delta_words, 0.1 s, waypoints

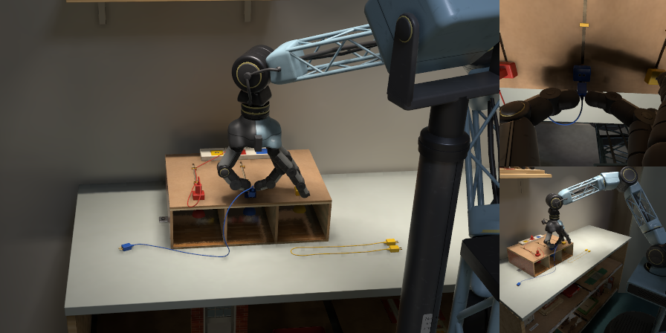R 27 844 1547, 0 100 0, 99 0 13, 6, tips 0 -17 158, 30 110 168, 0 13 161, -30 110 168. Base. Camera 985, 1 45 89, 100 -2 0

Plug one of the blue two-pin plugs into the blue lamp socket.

R up 10 near 2 tipaway 0 close 6t500502499i500500500m500497498r500500500 B501500500
